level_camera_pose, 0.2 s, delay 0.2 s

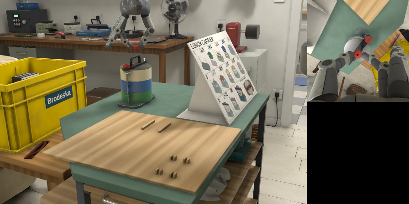R -72 172 1304, -2 100 0, -99 -2 -15, 21, tips 0 -24 175, 30 105 172, 0 21 177, -30 95 176. Base. Camera 415, -1 30 95, 100 2 0
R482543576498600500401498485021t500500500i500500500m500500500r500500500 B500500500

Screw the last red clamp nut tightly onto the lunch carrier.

R488545597498600499410498457007t500506498i500504497m500491497
